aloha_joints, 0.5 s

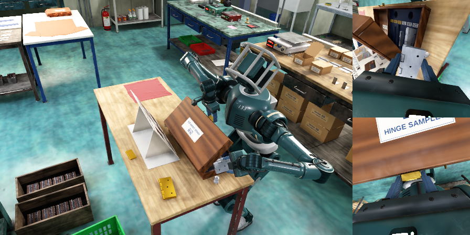R joints 133 14 -98 102 -35 88 82, 275 11 237, -24 0 -97, 0 -100 0, 50. L joints 115 90 -103 117 133 -79 24, 342 277 148, 2 -69 -73, 6 73 -68, 53. Torso joints 285. Base. Camera 965 970 1066, -36 -73 -58, -90 43 2
[2.005, 1.574, -1.804, 2.050, 2.322, -1.371, 0.427, 0.48, 2.317, 0.245, -1.704, 1.775, -0.606, 1.537, 1.439, 0.45, 0.285, 0.000, 0.000, 0.000]

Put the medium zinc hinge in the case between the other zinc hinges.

[1.994, 1.604, -1.807, 2.051, 2.342, -1.381, 0.446, 0.39, 2.355, 0.196, -1.726, 1.505, -0.796, 1.645, 1.275, 0.41, 0.285, 0.000, 0.000, 0.000]
